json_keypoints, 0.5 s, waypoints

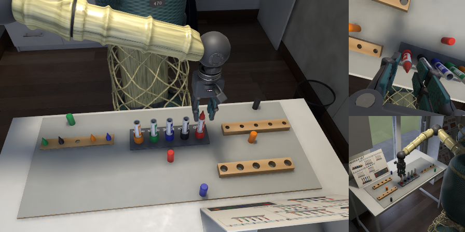R 662 12 144, 0 0 -100, -20 -98 0, 35. Camera 1170 -267 781, -61 22 -76, 32 95 2
{"arm": {"points": [662.3, 11.8, 263.6, 668.0, 38.8, 143.6, 656.8, -15.5, 143.7]}}

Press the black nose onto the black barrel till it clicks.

{"arm": {"points": [652.8, -22.5, 322.6, 658.7, 4.6, 202.6, 647.4, -49.7, 202.6]}}
